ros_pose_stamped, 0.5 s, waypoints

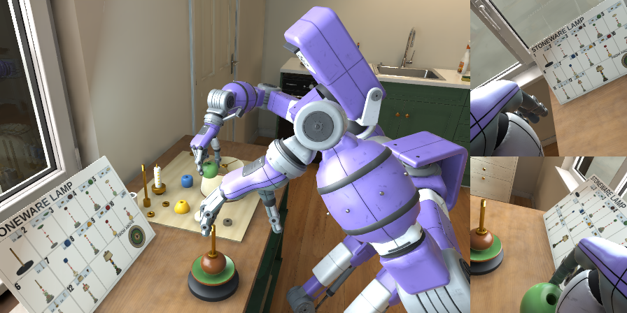R 417 -253 216, -10 18 -98, 90 45 -1, 34, tips 15 13 124, 15 80 126, 6 45 63, -10 42 56. L 493 229 362, 0 0 -100, -91 42 0, 96, tips 15 12 123, 21 -106 124, 4 -106 125, -13 -107 122. Base. Camera 675 669 722, -31 -84 -44, -94 34 3
right_pose: {position: {x: 0.4174, y: -0.2530, z: 0.2156}, orientation: {x: -0.524, y: -0.845, z: -0.052, w: 0.089}}
right_gripper: {position: 0.0344}
right_thumb: {thumb_x: 0.0151, thumb_y: 0.0128, thumb_z: 0.1243}
right_index: {index_x: 0.0146, index_y: 0.0795, index_z: 0.1256}
right_middle: {middle_x: 0.0064, middle_y: 0.0447, middle_z: 0.0629}
right_ring: {ring_x: -0.0101, ring_y: 0.0422, ring_z: 0.0562}
left_pose: {position: {x: 0.4928, y: 0.2294, z: 0.3620}, orientation: {x: -0.539, y: 0.842, z: 0.000, w: 0.001}}
left_gripper: {position: 0.0960}
left_thumb: {thumb_x: 0.0151, thumb_y: 0.0120, thumb_z: 0.1231}
left_index: {index_x: 0.0211, index_y: -0.1057, index_z: 0.1242}
left_middle: {middle_x: 0.0040, middle_y: -0.1062, middle_z: 0.1253}
left_ring: {ring_x: -0.0125, ring_y: -0.1069, ring_z: 0.1215}
base: {forward: 0.0000, left: 0.0000, turn_left: 0.000}

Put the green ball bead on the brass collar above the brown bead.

right_pose: {position: {x: 0.4911, y: -0.0717, z: 0.2327}, orientation: {x: -0.406, y: -0.908, z: -0.044, w: 0.096}}
right_gripper: {position: 0.0189}
right_thumb: {thumb_x: 0.0162, thumb_y: 0.0282, thumb_z: 0.1223}
right_index: {index_x: 0.0162, index_y: 0.0639, index_z: 0.1233}
right_middle: {middle_x: 0.0064, middle_y: 0.0448, middle_z: 0.0628}
right_ring: {ring_x: -0.0100, ring_y: 0.0414, ring_z: 0.0567}
left_pose: {position: {x: 0.4929, y: 0.2297, z: 0.3616}, orientation: {x: -0.539, y: 0.843, z: -0.001, w: 0.000}}
